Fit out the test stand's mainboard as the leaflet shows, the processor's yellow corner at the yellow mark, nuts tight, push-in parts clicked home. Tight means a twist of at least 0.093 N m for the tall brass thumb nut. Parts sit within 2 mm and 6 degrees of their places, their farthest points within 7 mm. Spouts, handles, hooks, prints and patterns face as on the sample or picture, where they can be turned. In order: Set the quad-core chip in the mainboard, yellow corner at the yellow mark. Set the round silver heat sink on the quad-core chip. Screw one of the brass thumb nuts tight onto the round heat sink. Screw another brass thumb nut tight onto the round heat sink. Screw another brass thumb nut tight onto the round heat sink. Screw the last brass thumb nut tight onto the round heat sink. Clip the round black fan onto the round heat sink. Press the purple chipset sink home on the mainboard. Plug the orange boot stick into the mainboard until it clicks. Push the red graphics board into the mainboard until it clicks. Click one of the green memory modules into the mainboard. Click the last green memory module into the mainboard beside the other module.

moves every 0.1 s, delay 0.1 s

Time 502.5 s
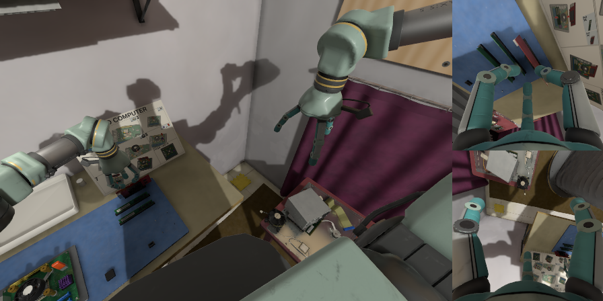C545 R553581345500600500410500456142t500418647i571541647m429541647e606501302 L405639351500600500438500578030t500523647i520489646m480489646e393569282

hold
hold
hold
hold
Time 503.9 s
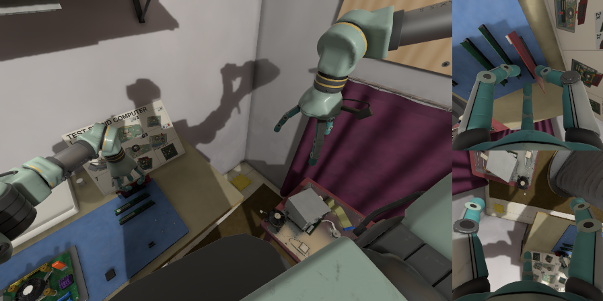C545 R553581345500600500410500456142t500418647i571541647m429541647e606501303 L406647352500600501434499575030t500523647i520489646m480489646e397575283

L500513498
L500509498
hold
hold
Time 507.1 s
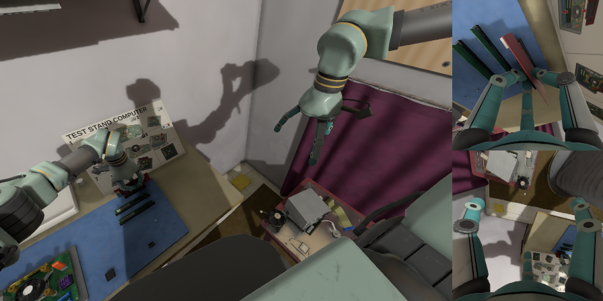C545 R553581345500600500410500456142t500418647i571541647m429541647e606501302 L406651352500600501434499575003t500515645i505496645m495496645e398576283

L489456482
L478466467
L469480453
L462493444
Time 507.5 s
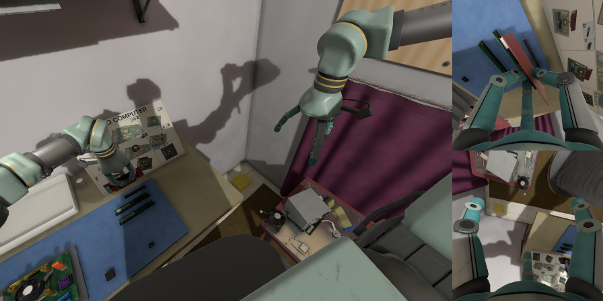C545 R553581345500600500410500456142t500418647i571541647m429541647e606501302 L403637348499600501434499575003t500515645i505496645m495496645e388568278

L461498441
L461500441
L461501441
L461501441
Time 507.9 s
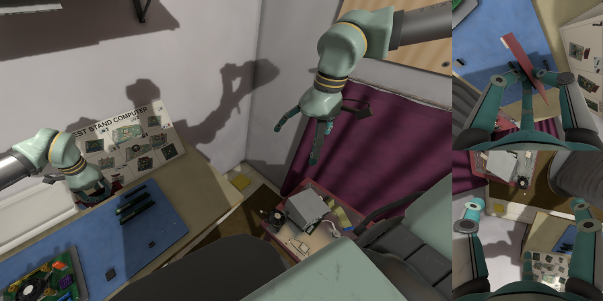C545 R553581345500600500410500456142t500418647i571541647m429541647e606501303 L390635329499600501434499575003t500515645i505496645m495496645e373566260

L461501441
L461501441
L461501441
L461501441
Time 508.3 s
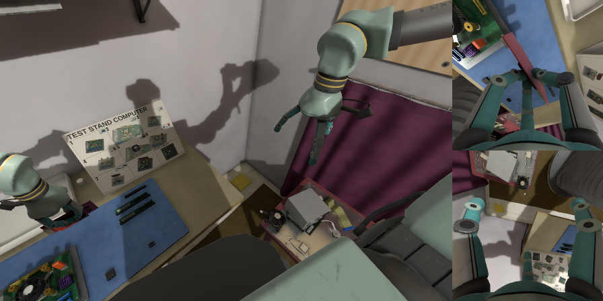C545 R553581345500600500410500456142t500418647i571541647m429541647e606501303 L377635309500600501434499575003t500515645i505496645m495496645e362564240

L462501442499499500500
L462504442
L465508446
L473518458
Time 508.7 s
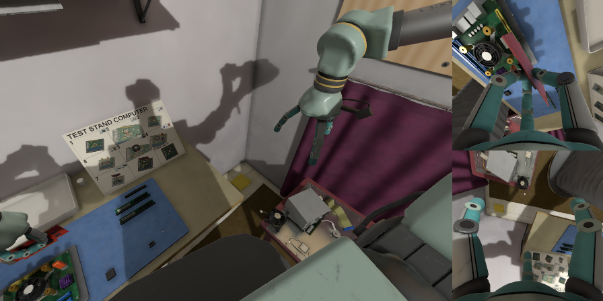C545 R553581345500600500410500456142t500418647i571541647m429541647e606501303 L363635289500600501433499574003t500515645i505496645m495496645e358562220

L483526474
L492529488
L497525496
L500516499
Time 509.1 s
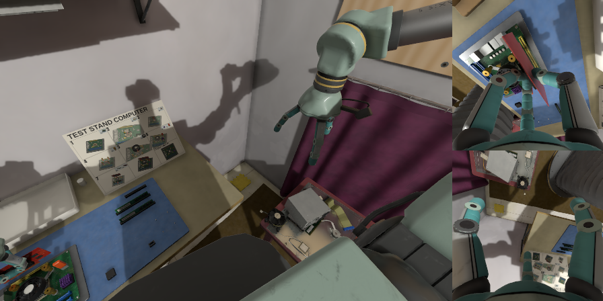C545 R553581345500600500410500456142t500418647i571541647m429541647e606501304 L356643278500600500433500574003t500515645i505496645m495496645e358564211

hold
hold
L501500499
hold
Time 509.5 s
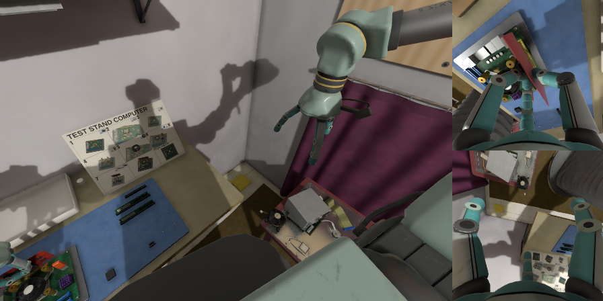C545 R553581345500600500410500456142t500418647i571541647m429541647e606501303 L355647278500600500433500574003t500515645i505496645m495496645e358566211

hold
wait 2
L501500500
L502500500
hold
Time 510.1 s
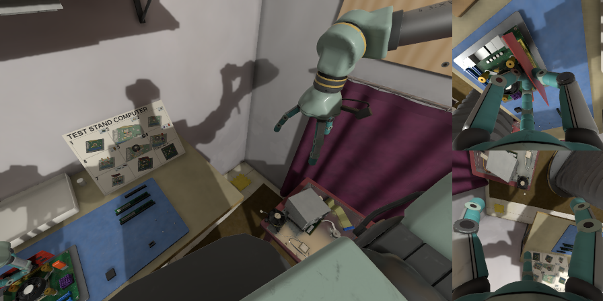C545 R553581345500600500410500456142t500418647i571541647m429541647e606501303 L356647278500600500433500574003t500515645i505496645m495496645e358566211

hold
hold
L499501499503500497500
L497501499505499495500
L497502498
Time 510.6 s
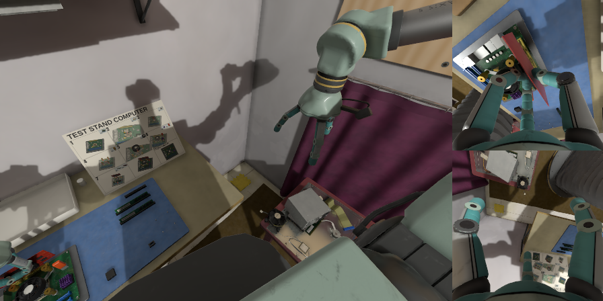C545 R553581345500600500410500456142t500418647i571541647m429541647e606501303 L356647278500600501433500574003t500515645i505496645m495496645e358566211

hold
L500503500
L500504500
L501505500
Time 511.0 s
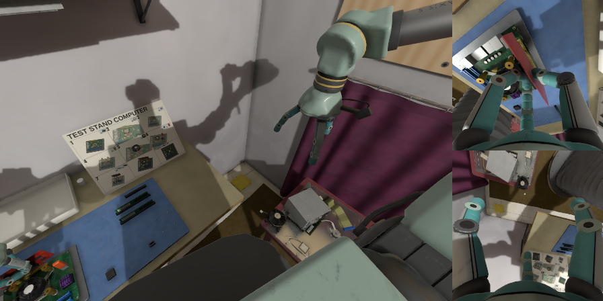C545 R553581345500600500410500456142t500418647i571541647m429541647e606501304 L355647278504600505432499574003t500515645i505496645m495496645e358566209

L502503498
L501502498
L499501498
L499502499499500501500
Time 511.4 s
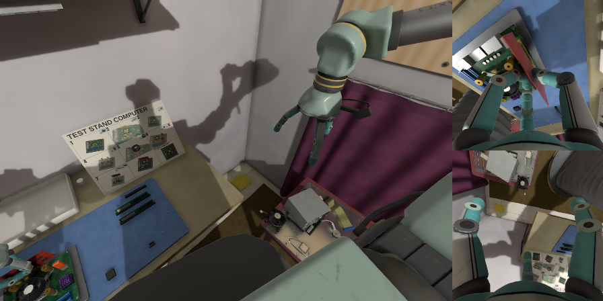C545 R553581345500600500410500456142t500418647i571541647m429541647e606501303 L355648278504600505432499574003t500515645i505496645m495496645e358567209

L501503500497500503500
L503504501496500504500
L503504502497500504500
L502503501498500503500
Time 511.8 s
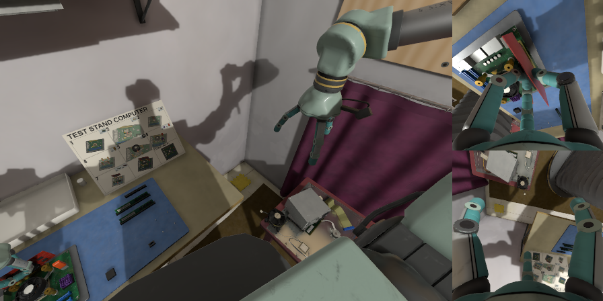C545 R553581345500600500410500456142t500418647i571541647m429541647e606501304 L355649278502600502432500574003t500515645i505496645m495496645e358567211

hold
L501501499
hold
hold
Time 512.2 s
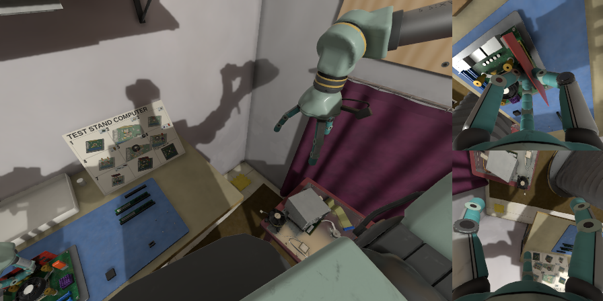C545 R553581345500600500410500456142t500418647i571541647m429541647e606501303 L355650278499600500432499574003t500515645i505496645m495496645e358567212

hold
hold
L501501499
hold
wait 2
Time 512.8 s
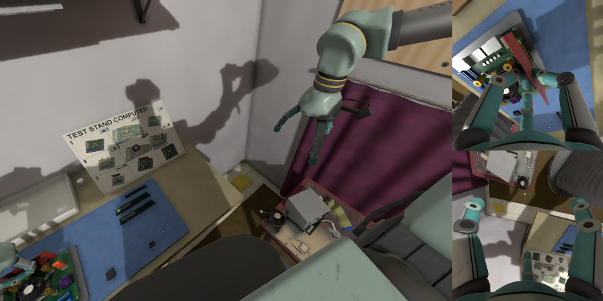C545 R553581345500600500410500456142t500418647i571541647m429541647e606501303 L355650278499600500432499574003t500515645i505496645m495496645e358567212

hold
L501502499
L501504499
L501506499
L500508499
L500511499
L500513498
L500515498
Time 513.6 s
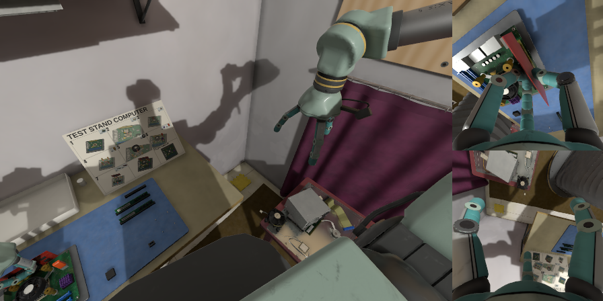C545 R553581345500600500410500456142t500418647i571541647m429541647e606501304 L355650279499600501432499574002t500515645i505496645m495496645e358568213

L500516498
L500518498
L500521498
L500523497
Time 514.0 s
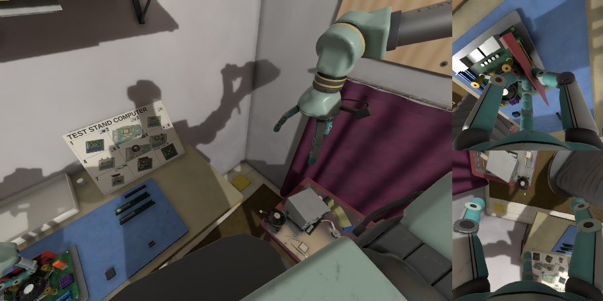C545 R553581346500600500410500456142t500418647i571541647m429541647e605501305 L354651279498600501432498574002t500515645i506496645m496496645e357568213

L498502500500500500500
hold
hold
hold
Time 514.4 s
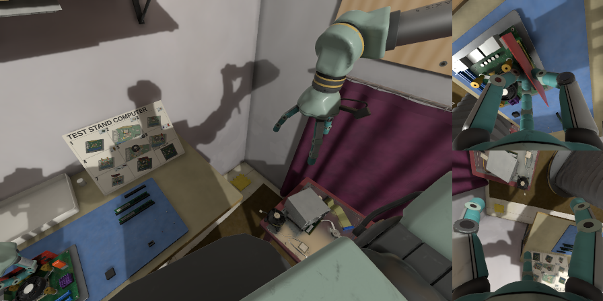C545 R553581346500600500410500456142t500418647i571541647m429541647e605501305 L354651279498600501432498573003t500514645i506495645m496495645e357568213

hold
hold
L499502500
L499501500
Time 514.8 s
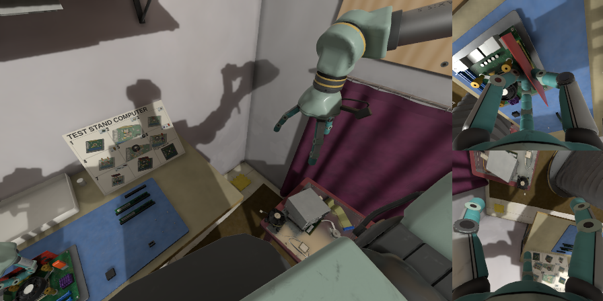C545 R553581345500600500410500456142t500418647i571541647m429541647e606501304 L355651279498600501432498573003t500514645i505495645m496495645e358568213

L499500500
L499499500
hold
hold
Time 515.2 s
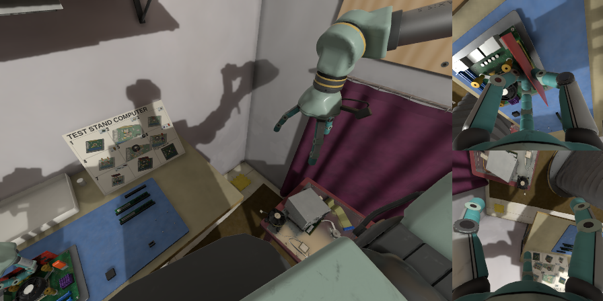C545 R553581345500600500410500456142t500418647i571541647m429541647e606501304 L355651279499600501432498573003t500514645i505495645m495495645e358568212

hold
L499499500
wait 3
Lt500488494i485510489m515510489
Lt500499500i499500500m501500500
Lt500501500i501499500m499499500
Lt500502500i502499500m499500500
Lm499501499
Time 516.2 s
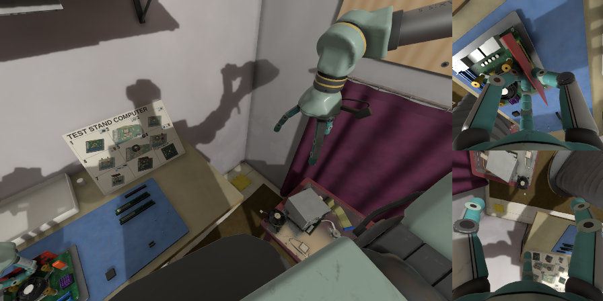C545 R553581345500600500410500456142t500418647i571541647m429541647e606501304 L355650279499600501432498573007t500516646i507493646m494493646e358568212

hold
Lt500499499i500502499
Lt500497499m500502499
L500497499t500496500
L500492499t500497500
L500483499501500499500i501503499m500503499
L501473499t500497499i500503499
